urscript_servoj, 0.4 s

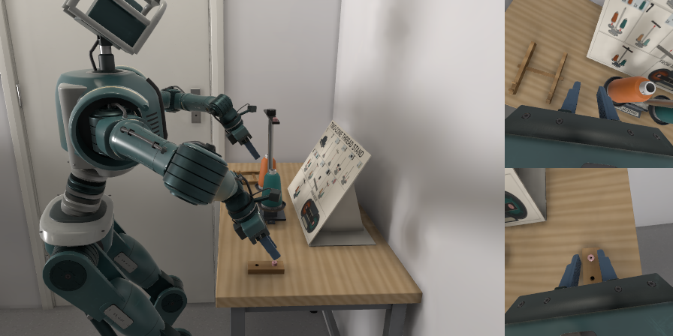R joints 91 66 -125 134 29 -63 -87, 399 -259 57, 54 -3 -84, -6 -100 0, 32. L joints 64 61 -70 127 -132 80 65, 471 229 153, 56 0 -83, 0 -100 0, 32. Torso joints 354. Base. Camera 126 -1149 594, 22 92 -33, 97 -23 1
servoj([1.5887, 1.1542, -2.1759, 2.3429, 0.5083, -1.1032, -1.5216]) # right
rq_move(181) # right
servoj([1.1250, 1.0561, -1.2244, 2.2174, -2.3020, 1.3981, 1.1384]) # left
rq_move(182) # left
set_torso([0.354])
set_base([0.000, 0.000, 0.0000])

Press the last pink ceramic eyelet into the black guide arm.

servoj([1.5907, 1.1573, -2.1760, 2.3396, 0.5113, -1.0988, -1.5260]) # right
servoj([1.1266, 1.0531, -1.2244, 2.2199, -2.3038, 1.4024, 1.1416]) # left
set_base([0.000, 0.000, 0.0001])
